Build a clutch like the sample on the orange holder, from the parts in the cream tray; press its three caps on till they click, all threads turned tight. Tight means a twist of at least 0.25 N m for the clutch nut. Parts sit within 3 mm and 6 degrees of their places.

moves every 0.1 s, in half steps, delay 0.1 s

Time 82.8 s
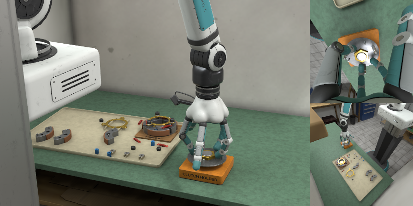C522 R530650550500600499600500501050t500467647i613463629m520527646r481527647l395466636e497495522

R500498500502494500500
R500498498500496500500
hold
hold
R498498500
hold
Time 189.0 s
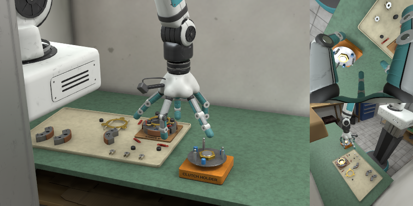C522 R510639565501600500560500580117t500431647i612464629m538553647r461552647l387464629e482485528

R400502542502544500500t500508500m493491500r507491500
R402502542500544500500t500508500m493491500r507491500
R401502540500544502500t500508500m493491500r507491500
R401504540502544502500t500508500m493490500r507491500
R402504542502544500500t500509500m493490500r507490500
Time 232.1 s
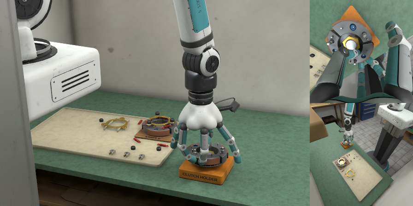C522 R525650541500600500452500413021t500481646i589471645m511514646r489515646l411471645e498492519

Rt500515492m496489495r503491496
Rt500505498m499496499r500497499
Rt500499500m501500500r499500500
Rr499500500
Rt500499499m501500499r499500499
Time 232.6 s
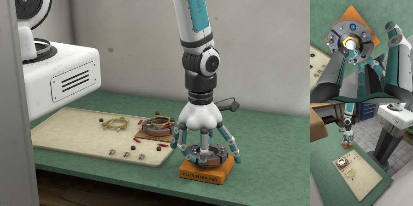C522 R525650541500600500452500413024t500480647i589471645m512516647r488516647l411471645e498492518

Rm501500499r499500499
Rt500496500m502502499r498502499
Rm502502499r498502499
Rt500495501r498502500
Rr499501500
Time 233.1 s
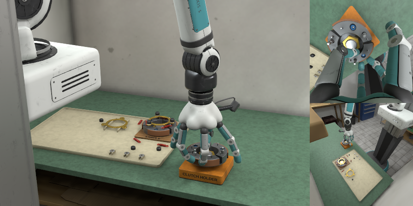C522 R525650541500600500452500413029t500479645i589471645m514518646r486518645l411471645e498492518

hold
R500490500t500495501
R500478500
R498464498t500499501i508498496m500500501r500500501l492497496
R496458497t500502500i513496492l487496493
R498464498i513496492m500501501l487496492
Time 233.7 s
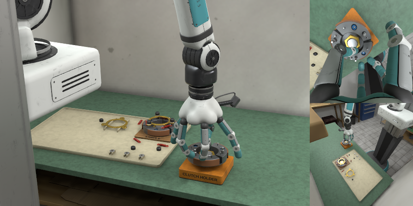C522 R525646541500600500452500413033t500474647i590470644m515519646r486519646l410471644e496488517

R500476498i513496491l487496491
Ri510497493r500501500l489496492
R498496498i508497494l492497494
Ri506498495l494498495
hold
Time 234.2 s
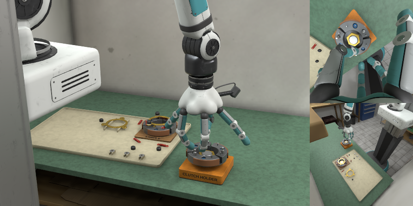C522 R525640541500600500452500413033t500476646i609465633m514520647r486520647l390464632e494484515

R498498500500498500500t500502500m498498500r501498500
R497494504500490500500t500505500m496495500r503495500
R494490509500480500500t500508500i501500499m494492500r505493500
R491492515500468500500t500510500m494491500r507491500
R488494518500456500500t500505500m496495499r503495500
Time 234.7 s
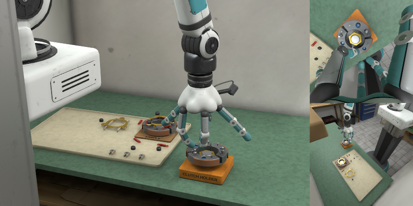C522 R524639542500600500459500409024t500480647i612464629m511516647r488516647l387463629e493483516

R487496524500446500500t500505500m497495499r504495499
R484496528502438500500t500502499m498497498r502497498
R482498529502432500500t500508496i496501504m495493496r505494496l502501502
R483500533500430500500t500502500i500499500m499499500r501499500l500500499
R483502533500428500500t500504498i498500501m497497498r503497498l501500501
